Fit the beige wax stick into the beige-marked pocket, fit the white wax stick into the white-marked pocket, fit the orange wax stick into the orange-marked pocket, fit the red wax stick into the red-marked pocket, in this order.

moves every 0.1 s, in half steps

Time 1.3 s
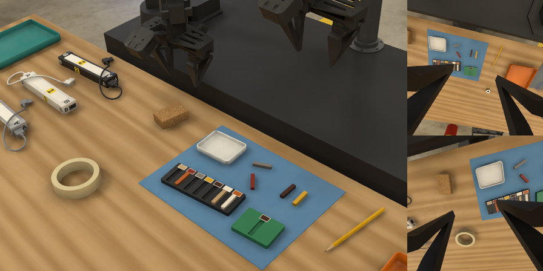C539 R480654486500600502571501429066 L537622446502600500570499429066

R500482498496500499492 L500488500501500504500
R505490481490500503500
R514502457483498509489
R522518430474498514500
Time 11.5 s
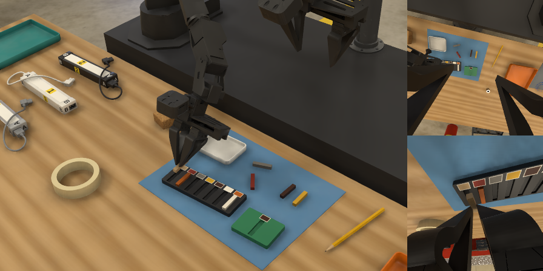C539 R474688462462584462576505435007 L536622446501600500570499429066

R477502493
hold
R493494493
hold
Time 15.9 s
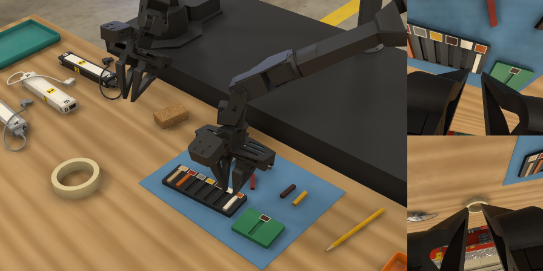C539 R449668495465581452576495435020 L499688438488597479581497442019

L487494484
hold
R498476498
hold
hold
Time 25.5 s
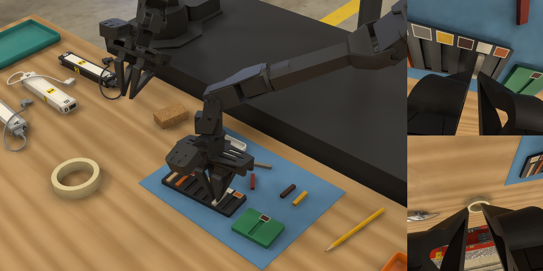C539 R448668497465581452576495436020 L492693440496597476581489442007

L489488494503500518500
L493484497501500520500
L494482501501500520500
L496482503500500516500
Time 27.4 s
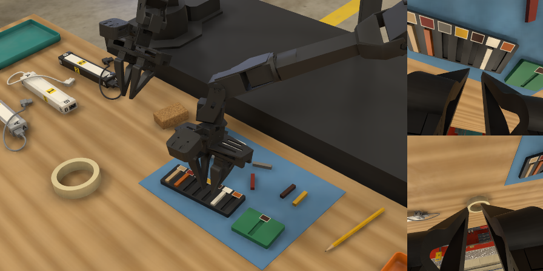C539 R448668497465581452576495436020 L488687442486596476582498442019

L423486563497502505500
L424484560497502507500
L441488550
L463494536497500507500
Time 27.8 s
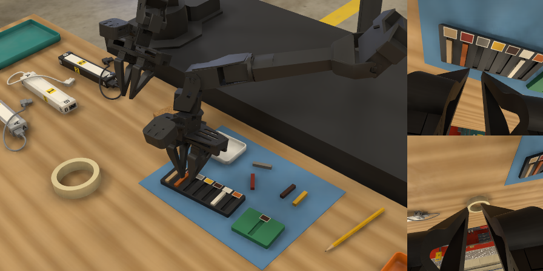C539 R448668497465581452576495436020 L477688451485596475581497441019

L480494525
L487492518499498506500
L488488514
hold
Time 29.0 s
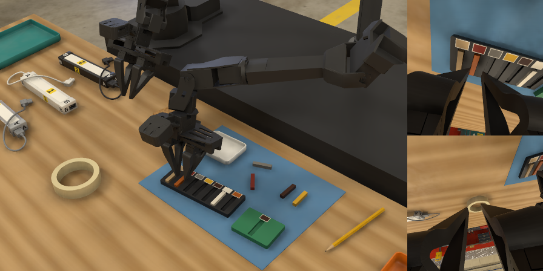C539 R448668497465581452576495436020 L475691455485595474581497442019

L482500503
L484500502
L486496502
L490494500501500504487
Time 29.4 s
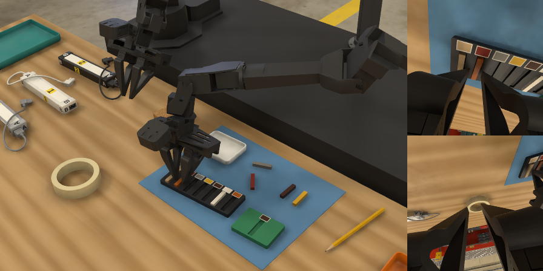C539 R448668497465581452576495436020 L474694455485595474582497442019

L492494499
hold
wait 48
L492488501
L490480502501502504500
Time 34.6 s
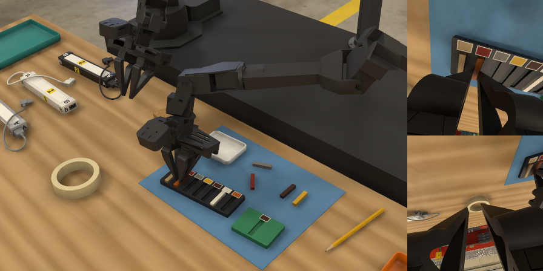C539 R448668497465581452576495436020 L474694455484595474582498442007

L490470502
L494456501
L510438488501500506500
L531420475
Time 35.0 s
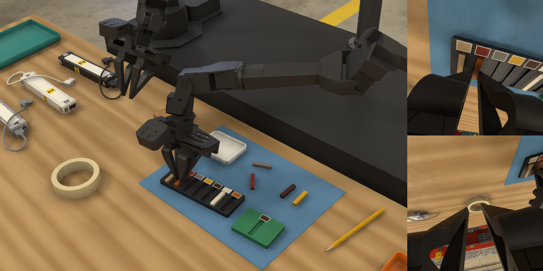C539 R448668497465581452576495436020 L474693455485595474581497442007

L552412458501500506500
L566418443501498504500
L573436438500498500500
L574450442500498500500
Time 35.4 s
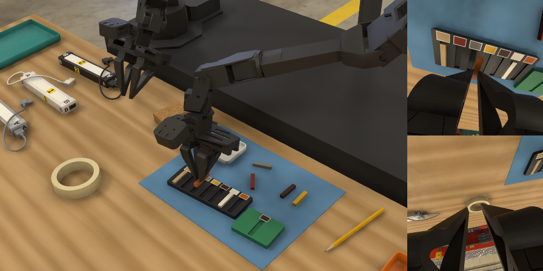C539 R448668497465581452576495436020 L485687448488596474581494442007

L567460449500500500500
L554468457500500502500
L537492462500500500500
L517512465498500498500
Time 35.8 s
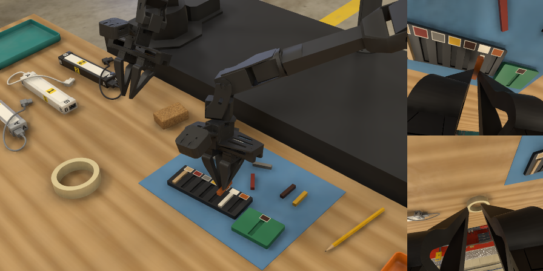C539 R448668497465581452576495436020 L496688441493596474581490442007

L502512471
L495504479
hold
hold
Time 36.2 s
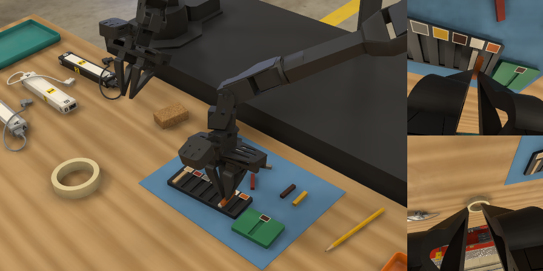C539 R448668497465581452576495436020 L497690437493596473581489442007

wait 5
L491470497501500506500
L486452500502500510500
L486438500
L488430500502500512500
L506436497
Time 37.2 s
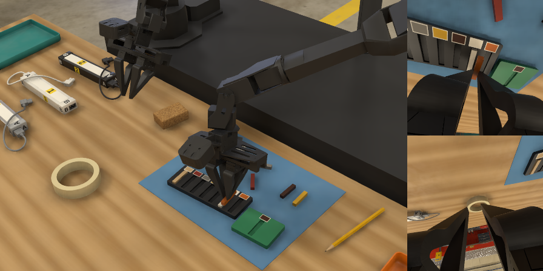C539 R448668497465581452576495436020 L497689437494596473581489442007

L525456492502502510500
L527488490501502504500
L514508488500500500500
L498508490
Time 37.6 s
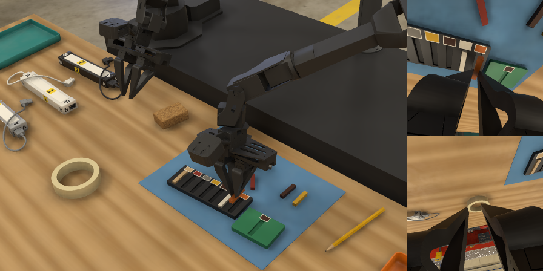C539 R448668497465581452576495436020 L501688437493596474580489441007

L493504493
L493504495
hold
L491492495499500504500
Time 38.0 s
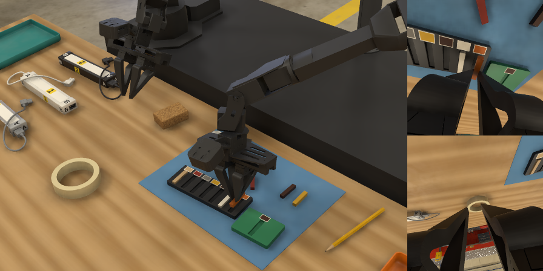C539 R448668497465581452576495436020 L501690436494596474580489441007

hold
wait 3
L491494497
L489498496
L489504496
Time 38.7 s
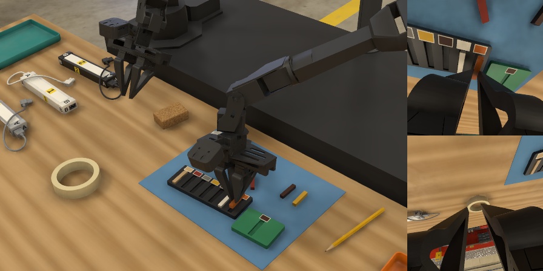C539 R448668497465581452576495436020 L501691436494596473580489441007

L487504496
L485500494
L485496492500500502500
L483496493
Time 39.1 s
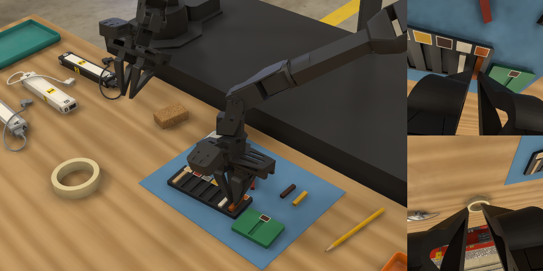C539 R448668497465581452576495436020 L501693436494596473580489441007

L483494493
L485492492501498508500
L489490494500498512500
L489488494501500518500
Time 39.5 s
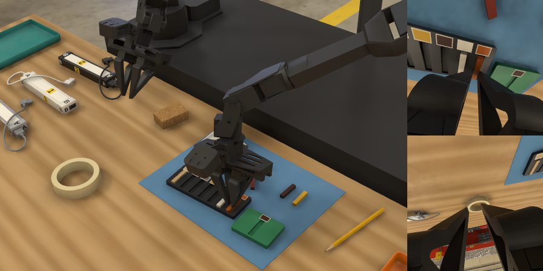C539 R448668497465581452576495436020 L499693436494596474580489441007

L495486497501500520500
L496484499503500520500
L498484498502500516500
hold
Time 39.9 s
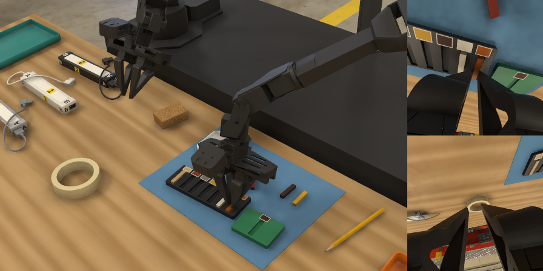C539 R448668497465581452576495436020 L499694436486596474580496440007

hold
R523490478498494498500 L496484501501500506506
R548498460504486497500 L496482501
R580508439508478497500 L490466500501500508500
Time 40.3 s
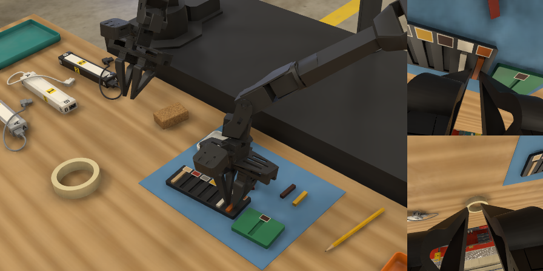C539 R449668496466581452577494436020 L499694436484595475580498440013

R600514428511474494500 L484448500
R611518422513472494500 L484436500501500508500
R613518422513472494500 L486422498500500510507
R613518422515472494500 L495400491
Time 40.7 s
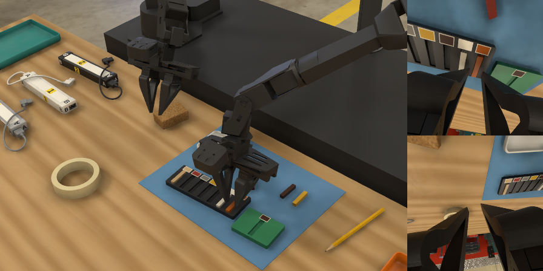C539 R464672486475585454586498448020 L499692436485596475580497440020

R613516422515472492500 L511382480502498510500
R611514420515472492500 L539382464
R607516419513472492500 L567396447501498508500
R605520421513472492500 L584414441
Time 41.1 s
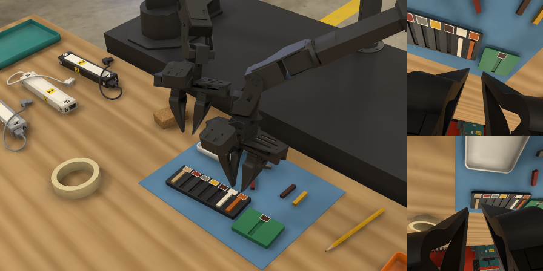C539 R482678473486591461594500465020 L504678432483595475580499440020

R606524423513472492500 L590426442
R608528425513472492500 L591434446
R608528425513474492500 L593442447
R602526430513474492500 L593452445
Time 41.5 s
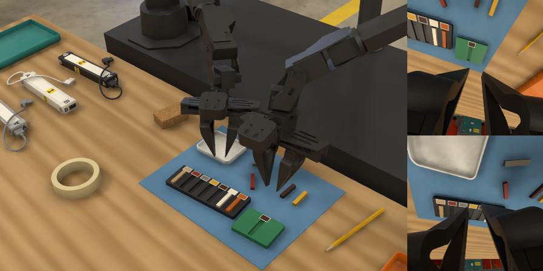C539 R498684461494595468598499480020 L519671423483595475580499440020

R590522442511478492500 L591460446
R569512459 L581468451
R549504476 L569474461499500504500
R532494487 L545478475
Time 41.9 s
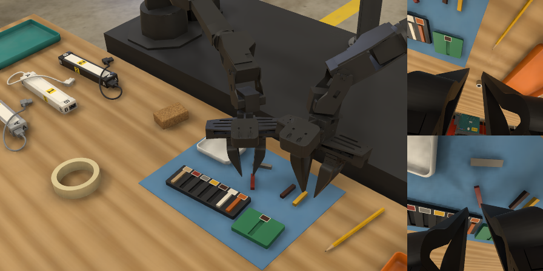C539 R510691454499597474599498489020 L533668415483595475580499440020

R523488492
hold
hold
R507480493
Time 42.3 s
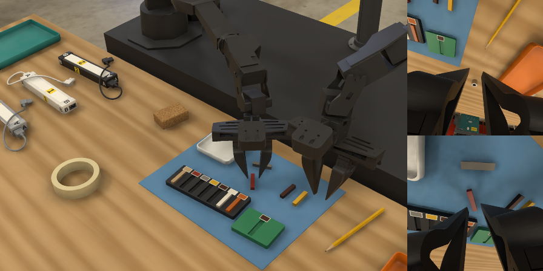C539 R512692454500597474599498490020 L536667414483595475580499440020

hold
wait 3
R502486490496504499500
R498490486496506499500
R496496488496506499500
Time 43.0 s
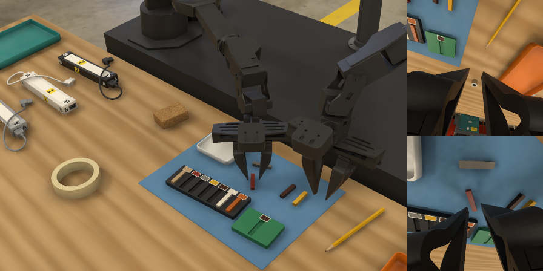C539 R512693454499597474599497488020 L536667414483595475580499440020

R495498491
R495496491
R495496493
R495492493
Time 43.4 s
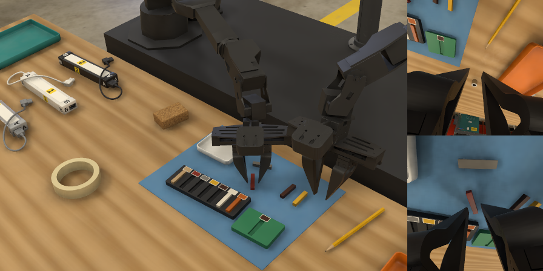C539 R512694454499596474599497487020 L536667414483595475580499440020

R497488492498502500500
hold
hold
hold
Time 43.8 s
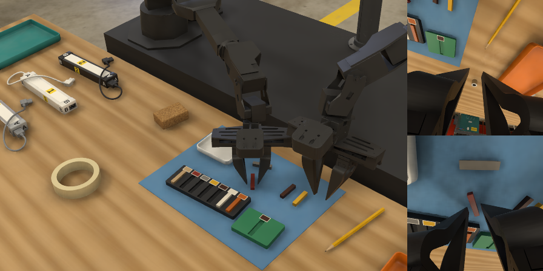C539 R511695454499597475599498487020 L536667414483595475580499440020

hold
hold
R498480490494502499486
hold
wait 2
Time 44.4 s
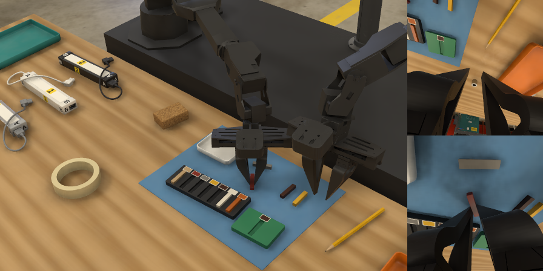C539 R511695454498597474599498486007 L536667414483595475580499440020

hold
hold
hold
hold
hold
hold
hold
hold
R501478492496500499500
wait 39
R501476492
R503468491
R502436490493498497500
R498404488491500495500
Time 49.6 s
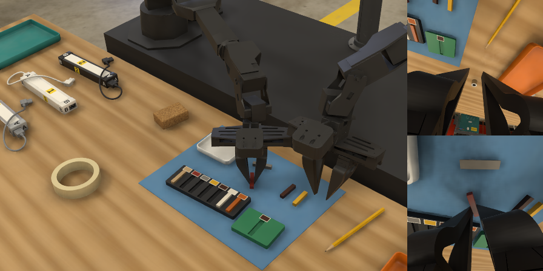C539 R511695454498597475599498486007 L536667414483595475580499440020

R476400491491514497500
R448400492492530499500
R416408493494542501500
R392426498496546503500
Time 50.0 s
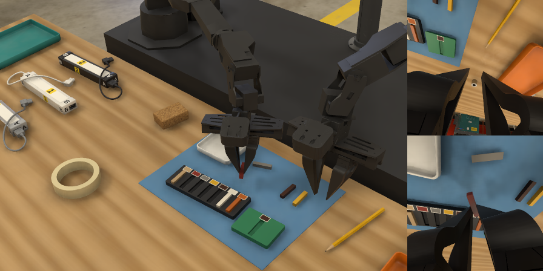C539 R504688455494597477596500472007 L536667414483595475580499440020

R381440500498546502500
R381448502498546502500
R391470503500546502500
R405490500503544504500
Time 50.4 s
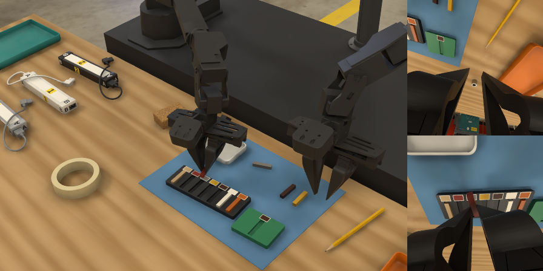C539 R486688457486598484586503448007 L536667414483595475580499440020

R428494495501540504500
R452496491501532504500
R476498488
R488494488
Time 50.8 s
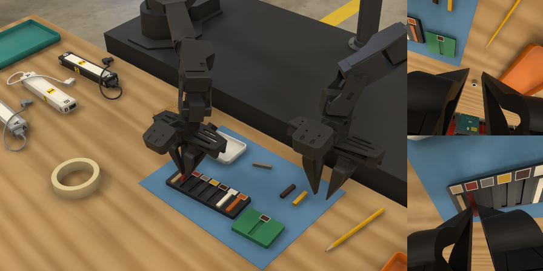C539 R478690457482598489576506435007 L536667414483595475580499440020

hold
hold
hold
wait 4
R497492490496502499500
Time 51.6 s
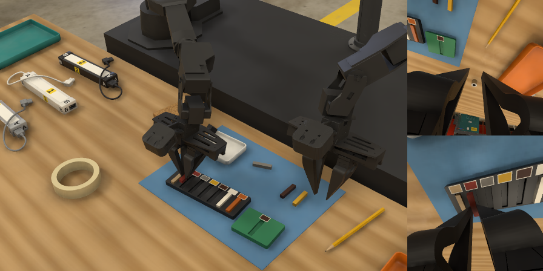C539 R478691456482598489576506435007 L536667414483595475580499440020

R495502491498504498500
R494504489
R496498486498502498500
R498488484
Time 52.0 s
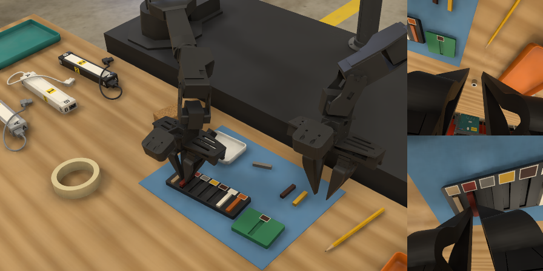C539 R478693456482598490575506434007 L536667414483595475580499440020

R500490484
R498488486494500499500
R498486488488502498500
R497484490483502495500
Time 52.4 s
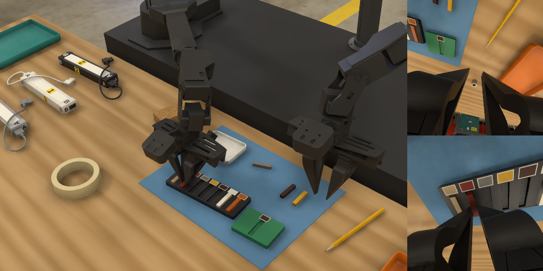C539 R478694455483598489575506434007 L536667414483595475580499440020

R497480492479502493500
R497478494481502493500
R497478494483502495500
hold
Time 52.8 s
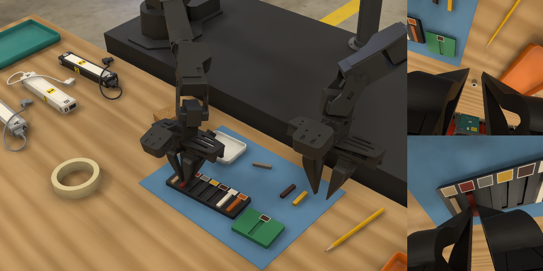C539 R478694455485597481575499434007 L536667414483595475580499440020

hold
R497480494493502497506
hold
R497476494
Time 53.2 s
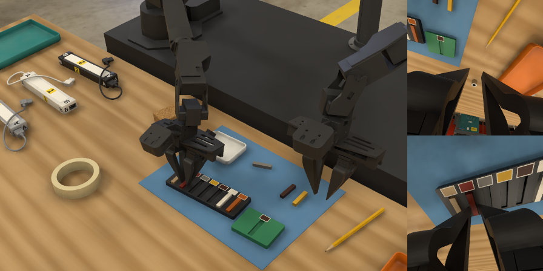C539 R478694455486597480575497434013 L536667414483595475580499440020

R498458490494502499500
R502440486492500499500
R502426486
R504414485490500500512
R502400500
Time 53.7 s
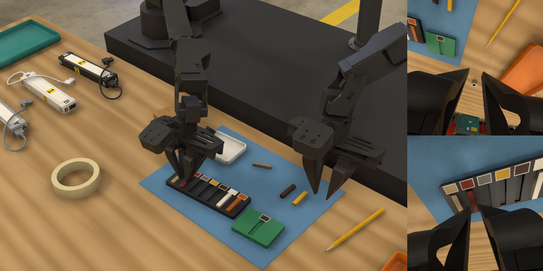C539 R478692455485597481575498434013 L536667414483595475580499440020

R503380518490498500522
R500362538
R498362555490498500527
R496378555
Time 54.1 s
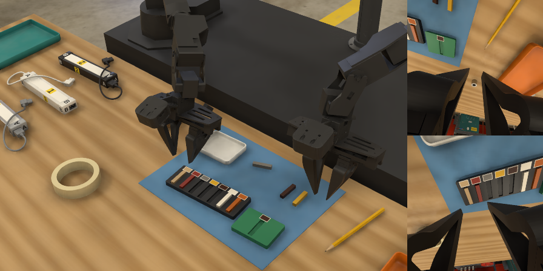C539 R477679460485597480575498434040 L536667414483595475580499440020

R497396545
R498422527
hold
hold
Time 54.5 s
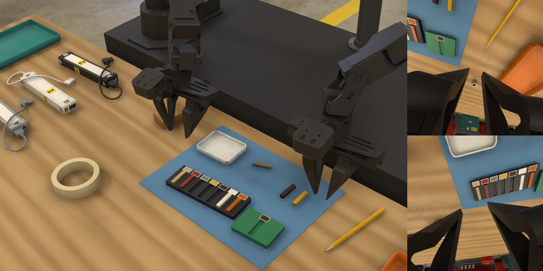C539 R476671467485597480575498434040 L536667414483595475580499440020

hold
hold
hold
hold
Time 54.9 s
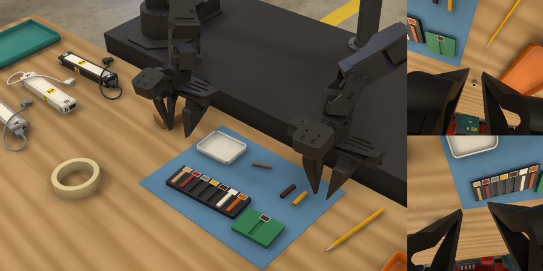C539 R476671467485597480575498434040 L536667414483595475580499440020

hold
hold
hold
hold
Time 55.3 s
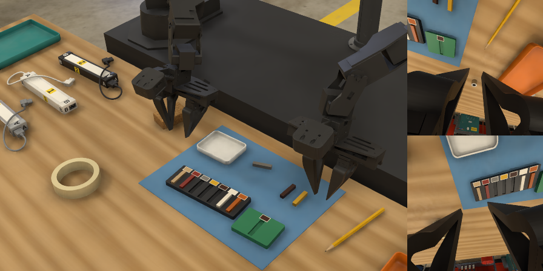C539 R476671467485597480575498434040 L537667414483595475580499440020

done
